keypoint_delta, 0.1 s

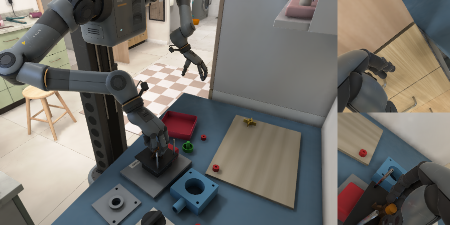R -37 485 531, 5 100 -4, 76 -6 -64, 20, tips 16 29 124, 25 65 124, 6 66 125, -13 40 67. L 138 533 1153, 0 100 0, -90 1 44, 96, tips 17 13 122, 29 -106 123, 6 -107 125, -18 -107 121. Camera 580, 0 56 83, 100 -1 0

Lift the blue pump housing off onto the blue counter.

R501501499495500502506500502t501499501i500500500m500500500r500500499 L500500500
